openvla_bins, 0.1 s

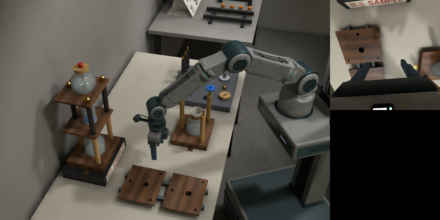R -31 163 1701, 1 77 64, 27 -62 74, 91. Base. Camera 1325, -2 -77 -64

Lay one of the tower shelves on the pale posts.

121 142 128 128 128 128 210 128 128 128
